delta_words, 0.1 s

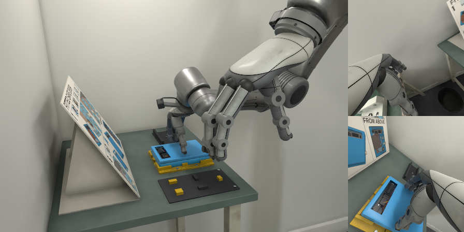R -5 355 887, 0 100 0, -26 0 96, 89, tips 10 -2 134, 25 102 136, 6 103 135, -11 104 131. L 101 158 406, 0 100 0, 92 0 39, 104, tips 9 10 133, 25 -112 135, 6 -113 135, -11 -113 131. Base. Camera 410, -1 29 96, 100 4 0

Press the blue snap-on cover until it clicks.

R down 4 away 1 close 1t500501500i500499500m500499500r500500500 L right 0 B500500500
